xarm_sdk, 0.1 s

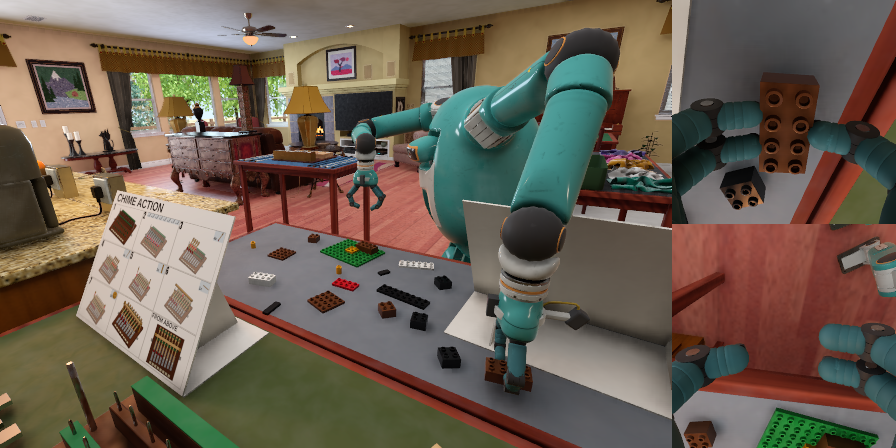R 341 -39 74, 1 0 -100, -95 32 -1, 42, tips 0 -30 130, 12 29 131, -12 29 130. L 128 713 34, -1 -2 -100, 31 95 -2, 26, tips 0 23 129, 12 -20 130, -12 -21 130. Base. Camera 350 1147 436, 8 -94 -33, -100 -7 -4
right.set_servo_cartesian([340.5, -38.6, 74.0, -179.6, 0.4, -108.4])
right.set_gripper_position(284)
right.move_thumb(0.0, -30.4, 129.7)
right.move_index(11.5, 28.8, 130.8)
right.move_middle(-11.5, 29.0, 130.4)
left.set_servo_cartesian([128.0, 713.0, 33.5, -179.1, 0.0, 162.2])
left.set_gripper_position(178)
left.move_thumb(0.0, 23.0, 128.6)
left.move_index(11.5, -20.1, 129.9)
left.move_middle(-11.5, -20.7, 129.8)
base.move(0.0, 0.0, 0.0)

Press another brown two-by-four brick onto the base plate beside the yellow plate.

right.set_servo_cartesian([340.7, -38.8, 72.5, -179.6, 0.2, -108.5])
right.move_thumb(0.0, -30.3, 129.7)
right.move_index(11.5, 28.3, 130.9)
right.move_middle(-11.5, 28.2, 131.1)
left.set_servo_cartesian([163.1, 682.8, 39.8, -179.1, 0.0, 160.1])
left.set_gripper_position(77)
left.move_thumb(0.0, 14.3, 124.9)
left.move_index(11.5, -11.6, 126.7)
left.move_middle(-11.5, -14.1, 127.4)
base.move(0.1, -0.3, 0.0)
